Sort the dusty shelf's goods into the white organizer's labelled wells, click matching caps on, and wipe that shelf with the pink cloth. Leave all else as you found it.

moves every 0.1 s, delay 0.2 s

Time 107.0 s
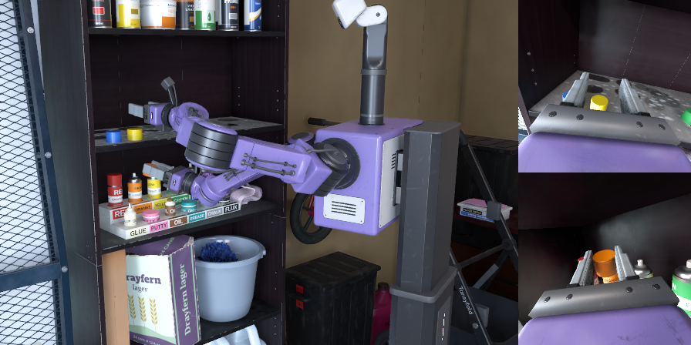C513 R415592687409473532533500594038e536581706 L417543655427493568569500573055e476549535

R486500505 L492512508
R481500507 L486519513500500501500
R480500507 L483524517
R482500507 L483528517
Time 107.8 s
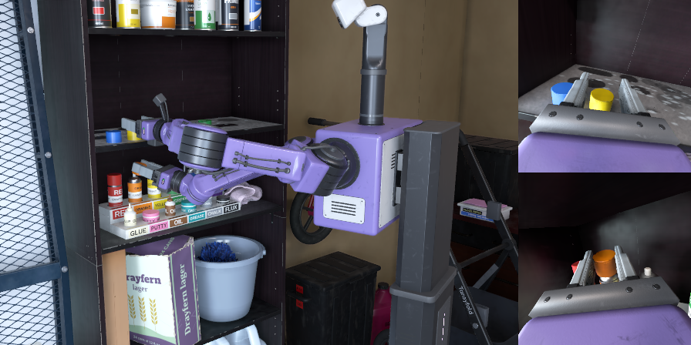C513 R405592690409474532533500594038e532583695 L409557662427492568569500573055e471552544

R492510504495500486500 L500509500
R496510502496500488500
R498510501498500492500
R499511500498500496500
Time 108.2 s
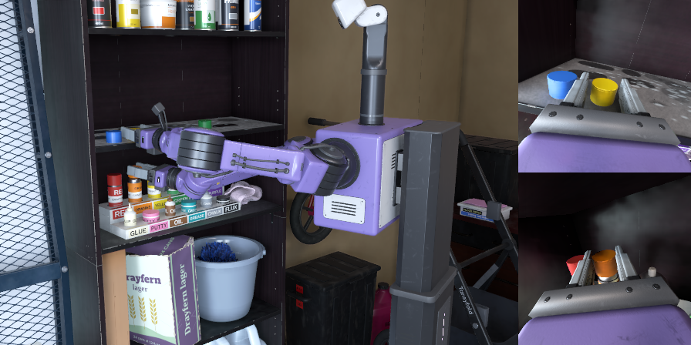C513 R401595692406490533533500594040e532582694 L409561663427493568569500573055e470553545

R500513500499500497500
R500515499499500497500
R501519499499500495500
R500523500
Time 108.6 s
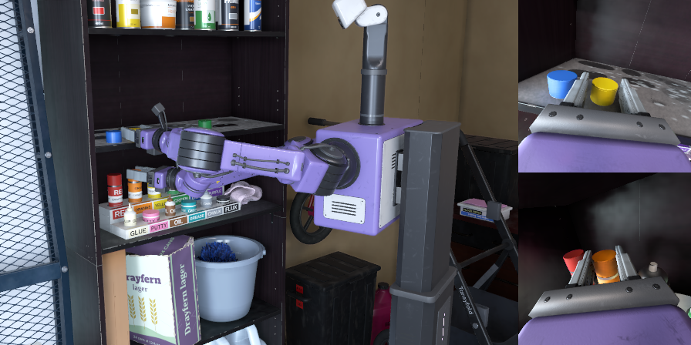C513 R401598692406493533533500594041e532583693 L409560662427493568568500573055e470553545

R500526500498500494500
R499527500497500493500
hold
hold
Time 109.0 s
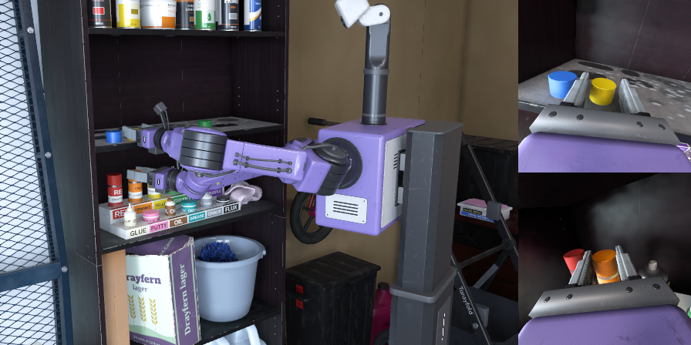C513 R401598692406492533533500594041e532583692 L410560662427492568568500573055e470553545

hold
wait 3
L493504504
L492505505
L490506505
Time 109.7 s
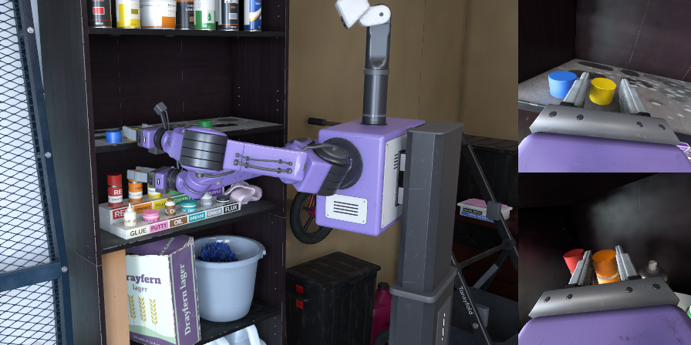C513 R401598692406492533533500594041e532583692 L410560662427492568568500573055e470554545

L491506505
hold
hold
hold
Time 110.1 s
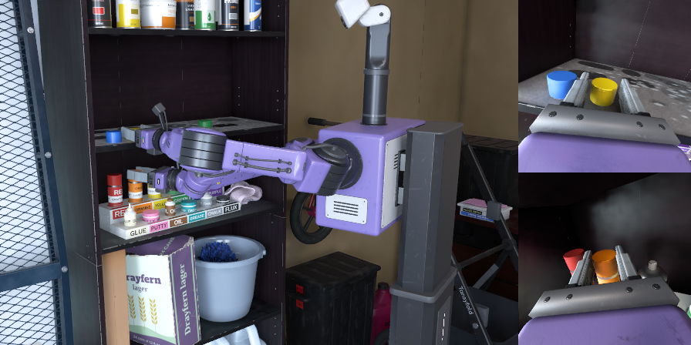C513 R401598692406493533533500594041e532583692 L409561663427492568569500573055e469554546

R499519500498500495500
R499511500499500496500
R499504501499500498500
R499498501499500499500
R500496500
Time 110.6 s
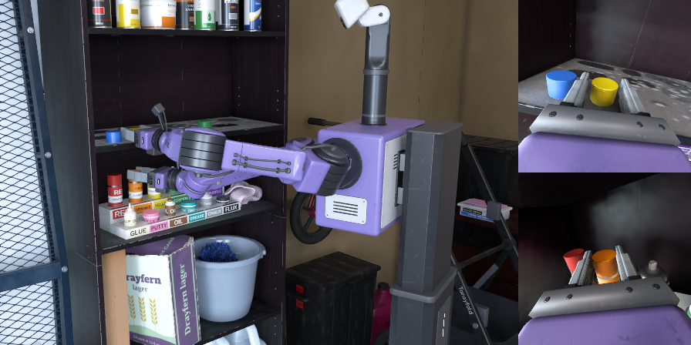C513 R401598692406493533533500594041e532583693 L408561663427493568569500573055e469554546

R500494500
hold
R501497500
hold
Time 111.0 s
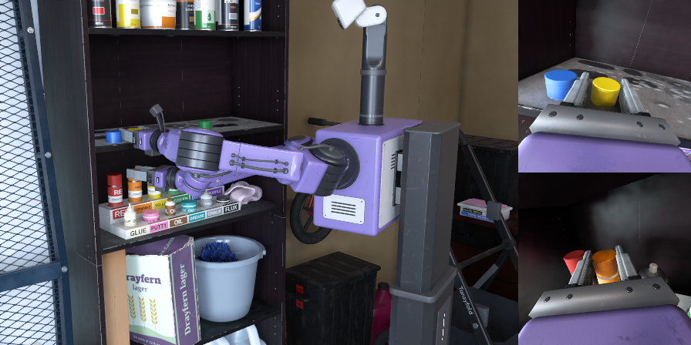C513 R401597692406494533533500594041e532582694 L407561664427493568569500573055e470554546

hold
hold
hold
L502499499
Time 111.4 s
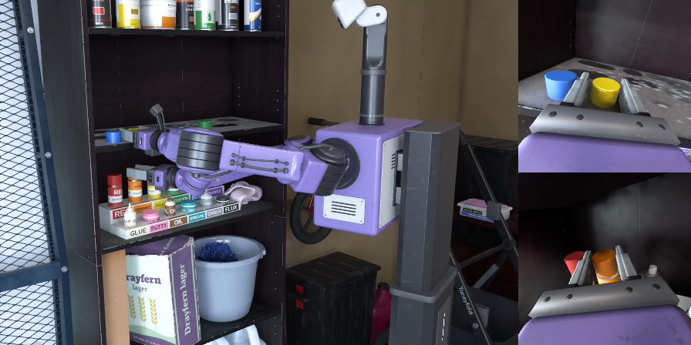C513 R401596692406494533533500594041e532581694 L407561664427493568569500573055e470554546

L503499498
L504498498
L504498498
hold
L502499499
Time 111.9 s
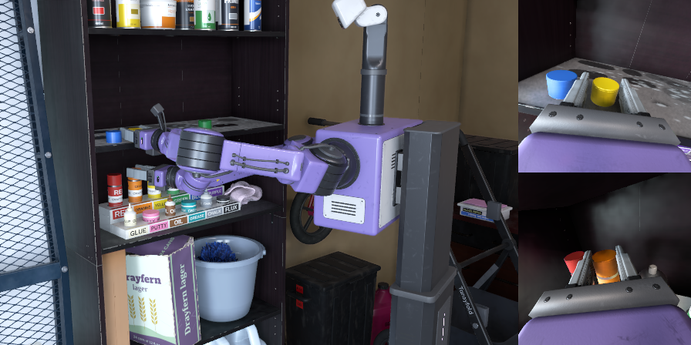C513 R401596692406494533533500594041e532581694 L408561663427493568568500573055e470553545

hold
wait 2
R501503500
R501505500
R500505500
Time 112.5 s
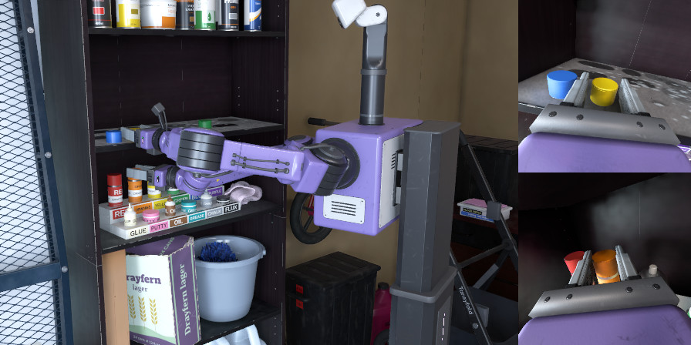C513 R401597692406494533533500594041e532582694 L409561663427493568568500573055e470553545

R500502500
hold
hold
hold
R500500500500500500514 L501500500500500500460
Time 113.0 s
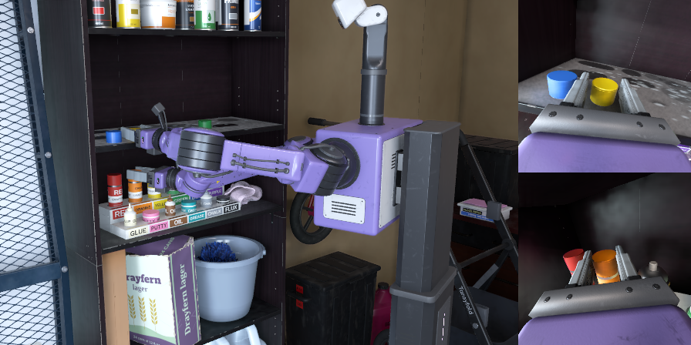C513 R401598692406494533533500594041e532582694 L409561663427493568568500573055e470553545

L500500500500500500460
L500500500500500500460
L500500500500500500490
R502499500 L502498500500500500490
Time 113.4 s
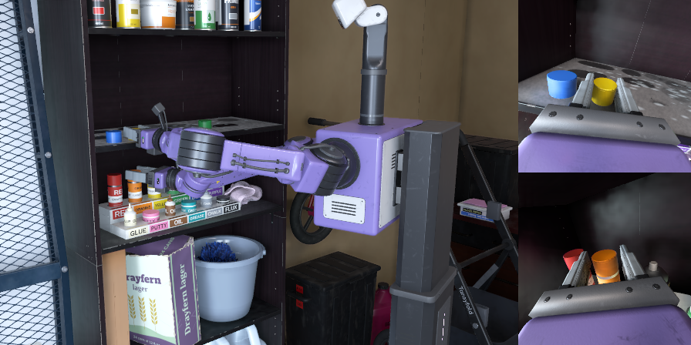C513 R401598692406494533533500594055e532582694 L409561663427493568568500573038e470553545

R505499499500501501500 L503494498500500500490
R515497496501502502500e505501517 L509491494501501501500
R529495492501505503500 L518491488502502502500
R544490489501507503500 L527493482503503503500
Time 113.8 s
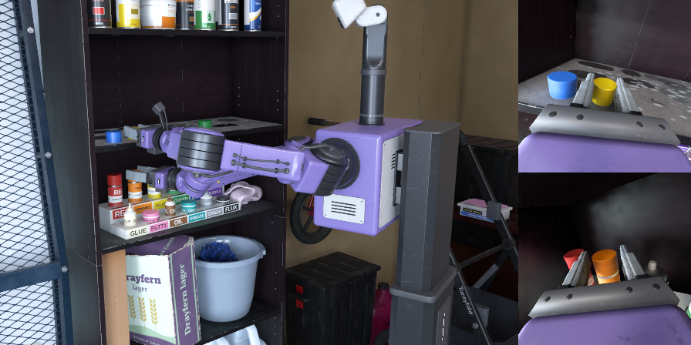C513 R402598691406493534534500594055e532582695 L409560662427493568568500573038e470553544

R555486487501509503500 L533493478503503504500
R560483487501510501500 L535496476503503504500
R562480488500511500500 L535502478503504504500
R561478489500511499500 L530512483503504503500
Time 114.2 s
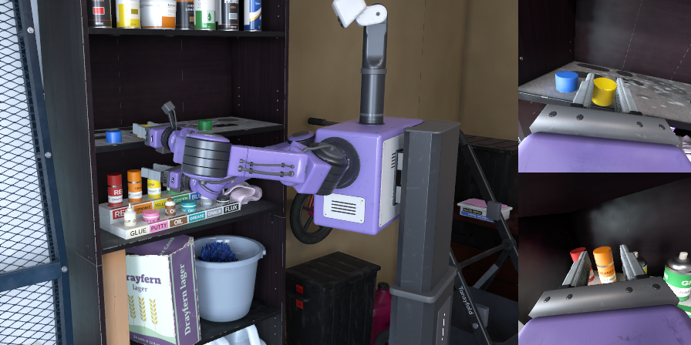C513 R417594687409490541541500591055e536580706 L419557656430488570571500571038e473555537

R561476490500511499500 L524525491503504502500
R560476490499511499500e506472511 L517534500502504501500
R561475490499511499500e505466506 L511541508502503501500
R557471491498512499500 L505541517501503502500
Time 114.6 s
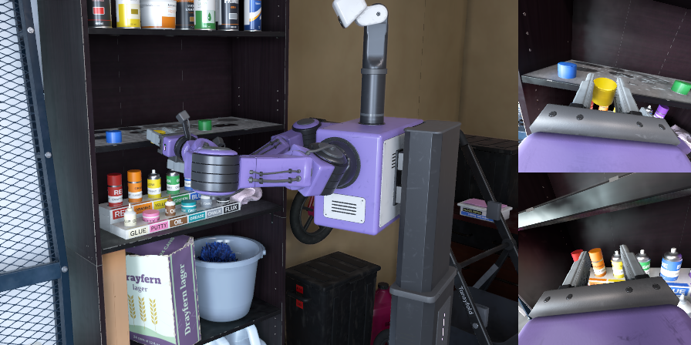C513 R439586683415491552552500585055e539571714 L429562650434483573574500567038e478561528

R552464495499512498500 L500540527502502502500
R541456502499512498500 L496534538502501502500
R530448512499512498500 L493529549503501502500
R517445525498511499500 L490524556502500502500
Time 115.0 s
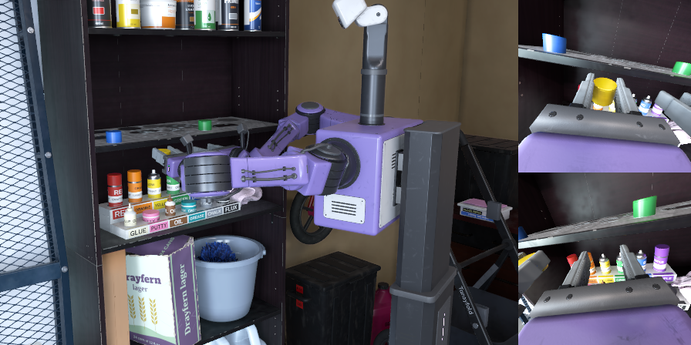C513 R458576680422493562563500578055e541558716 L430576657436480575576500565038e474564534

R505447537498509499500 L489522559502500502500
R495453545498507499500 L489520558502499502500
R490458548499506498500 L489520556503499502500
R489465544499505499500 L490517549
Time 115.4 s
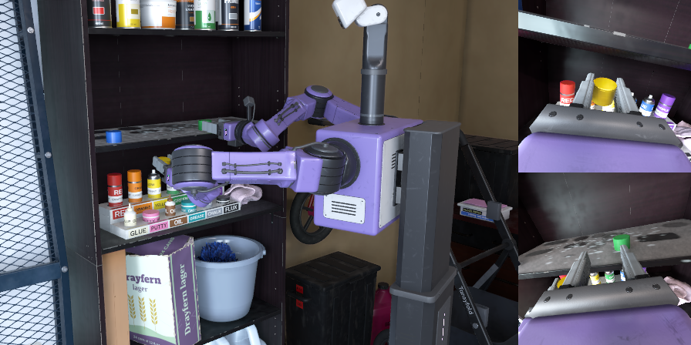C513 R464557689430496571571500570055e547545718 L427585676437476574576500565038e465565555

R492473534499504499500 L492513538502499501500
R495483523 L495508525
R497489512500501500500 L497504513
R498495506 L498502506500500500500
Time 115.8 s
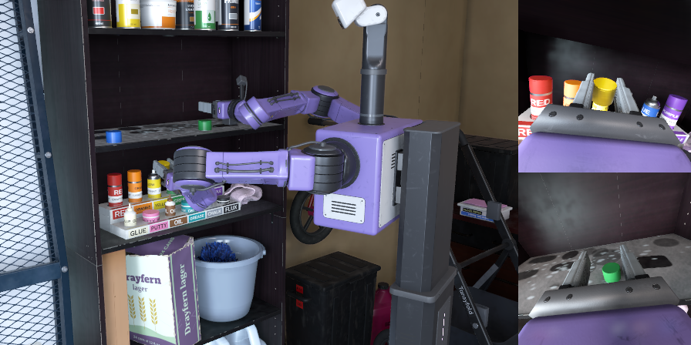C513 R460545704435498576576500565055e553545725 L424591694437472573576500565038e463570578

L499500502
hold
hold
hold
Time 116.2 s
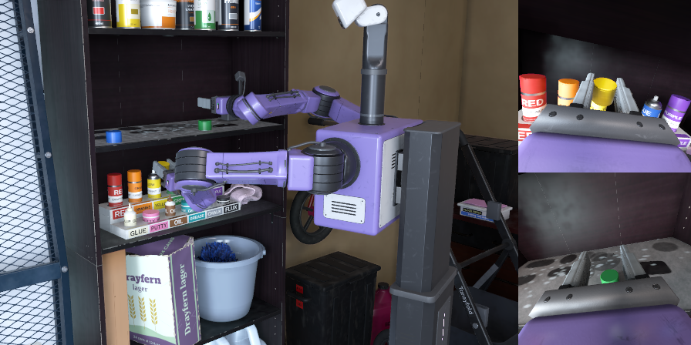C513 R460544706435498576576500565055e553546725 L423592695437472573576500565038e463571580

hold
R499509501500500500507 L495500506
R497520503 L490500511
R495533505e496518504 L487500516
R494539507499500499500 L487500516
R493537508 L488500514
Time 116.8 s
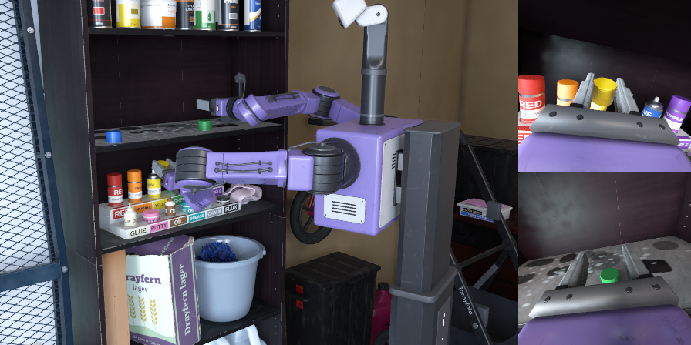C513 R459548706435498576576500565062e553548726 L421591697437472573576500565038e463571583

R493528509500500500500 L489501512499500500500
R494518508 L490504511496500497500
R495509505 L490508511493500494500
R497504503 L492510509490500491500
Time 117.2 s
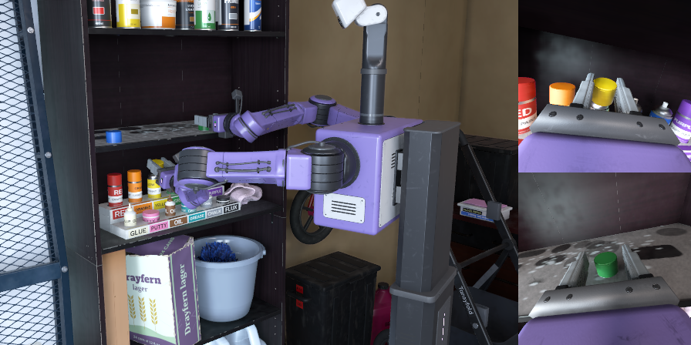C513 R457560709435499576576500565062e551555727 L417592703437472573576500565038e464572588

L495511506488500490500
L497510503490500492500
L499510501493500495500
L500511501497500497500
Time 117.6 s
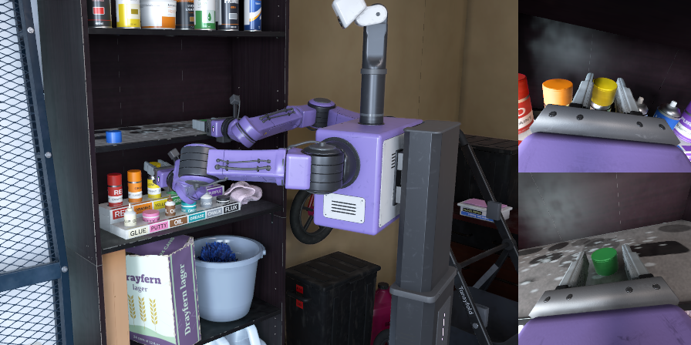C513 R456561711435499576576500565062e551555727 L414595706435488575576500565040e464568588

L500513501498500498500
L500516500498500497500
L501519499496500497500
L501524499496500496500
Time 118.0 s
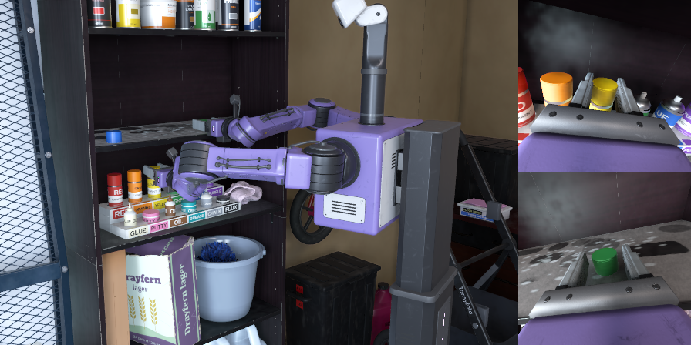C513 R456561710435499576576500565062e551555727 L414598706435493576576500565041e464569589

L501527500495500496500
hold
L501528500
hold
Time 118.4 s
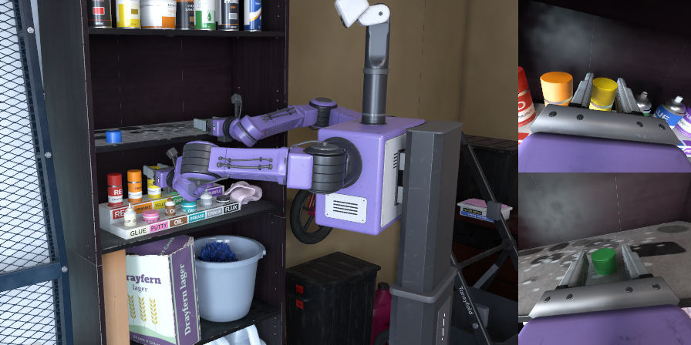C513 R457561710435498576576500565062e551555727 L414598706434493575575500566041e465569590

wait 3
R494503503
R493503504
R491504505
R491504505
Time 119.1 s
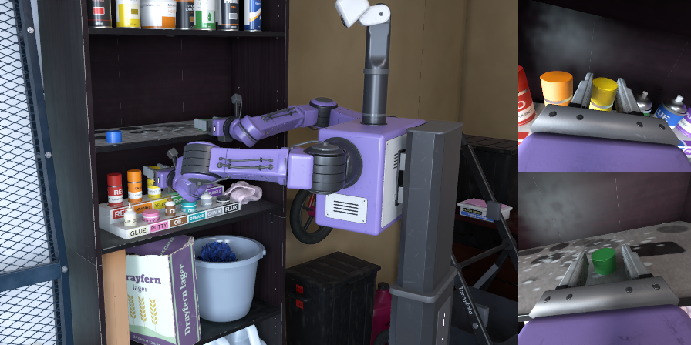C513 R457561710435498576576500565062e551556727 L414598706434492575575500566041e465570590

hold
hold
hold
L501519500496501497500
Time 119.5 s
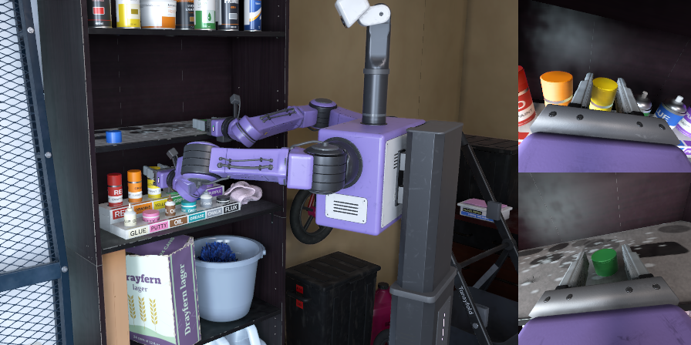C513 R456561711435498576576500565062e551556727 L414598706434492575575500566041e465570590

L501512500497501498500
L501505500498501499500
L500499500500501499500e498499494
L500496499e498500494
L500495499e499499495
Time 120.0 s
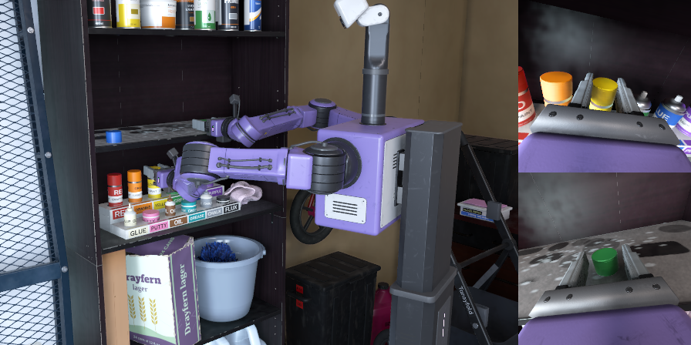C513 R455561711435499576576500565062e551556727 L414598706435492575575501566041e465569590

R496501503501500501500 L499496500
L499500501
hold
hold
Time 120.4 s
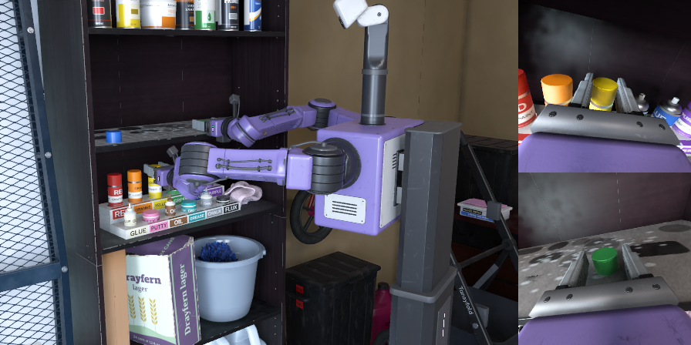C513 R455561710435499576576500565062e551556727 L414596706435493576576500565041e464569588

L498504501
L498507501
hold
L499505500
hold
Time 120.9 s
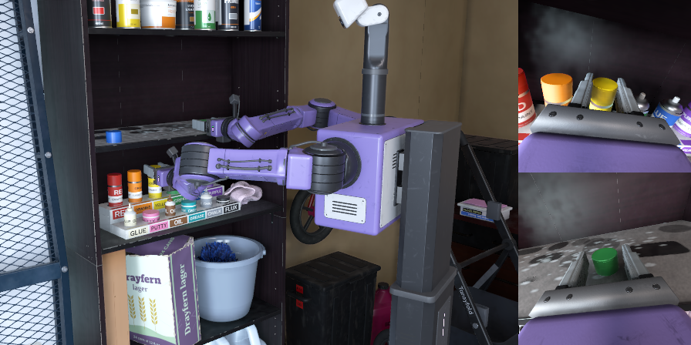C513 R455561710435499576576500565062e551556727 L414598706435493576576500565041e464570588

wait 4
L498502501
L497503501
hold
L497503501
hold
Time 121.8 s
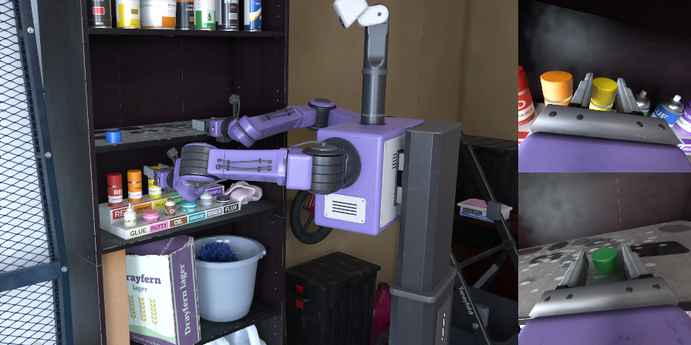C513 R455561710435499576576500565062e551556727 L414598706435493576576500565041e464570588

hold
R496502503500500501460 L497502501500500500514
R496501503500500501460
R496501503500500501460
R496501503500500501490
R496500502501500501490 L500501500
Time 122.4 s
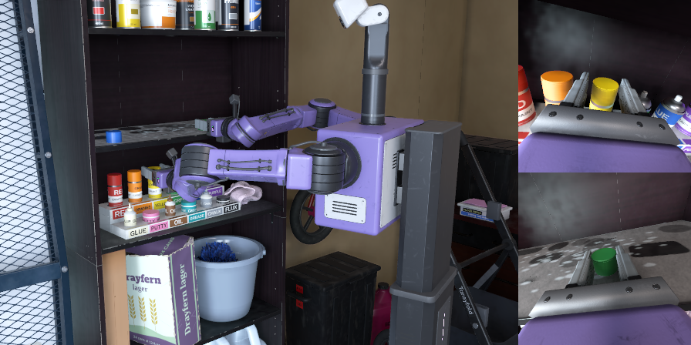C513 R455561710435499576576500565039e551556727 L414598706435493576576500565055e464570588

R498497500501499501490 L502500497500500501500
R501493494501499501490 L505499491
R507491484502497502500 L511495480501501501500
R514491472502496502500 L517490467502501501500
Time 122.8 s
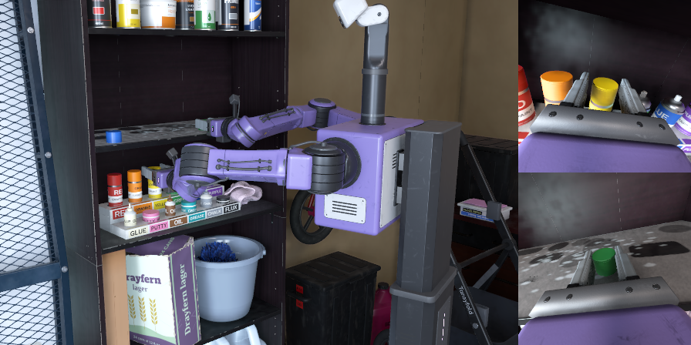C513 R455561710435498576576500565038e551555727 L414598705435493576576500565055e464570587

R522491461503494503500 L520483453502500502500
R526492455504493504500 L518478444502499502500
R526497453504492504500 L514476439
R523507457503493503500 L512475439501499501500
